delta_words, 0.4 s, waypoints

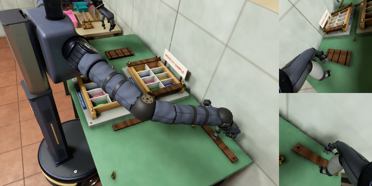R 454 746 544, 0 100 0, 90 0 44, 50, tips 14 14 124, 24 79 125, 6 79 125, -10 40 66, -21 39 60. L -169 628 1314, 0 100 1, -95 0 31, 30, tips 15 -24 124, 24 -70 125, 6 -69 125, -10 -40 66, -22 -39 60. Base. Camera 801, 6 68 73, 100 -9 0

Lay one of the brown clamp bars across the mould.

R right 1 down 42 open 1t500500500i500500500m500501500r500500500l499500499 L right 0 close 1t500500500i500500500m500500500l500500500 B500500500
